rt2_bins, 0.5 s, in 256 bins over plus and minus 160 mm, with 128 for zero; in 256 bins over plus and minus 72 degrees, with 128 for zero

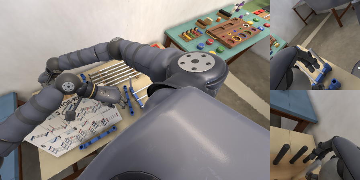R 671 52 146, 10 13 -99, 77 62 16, 26, tips 15 26 124, 24 67 125, 6 68 125, -10 40 66, -21 39 59. L 245 -105 232, -16 -8 -98, 74 65 -17, 32, tips 15 -23 124, 23 -70 125, 6 -70 126, -10 -40 66, -21 -39 59. Base. Head -50 63. Camera 91 -48 683, 29 -35 -89, -77 -64 0

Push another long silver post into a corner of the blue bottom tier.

0 128 128 94 128 128 128 185 128 128 129 128 128 128 128 128 128 128 128 128 128 128 128 128 128 128 128 128 128 168 128 128 128 128 128 128 128 128 128 128 128 128 128 128 128 128 128 128 128 128
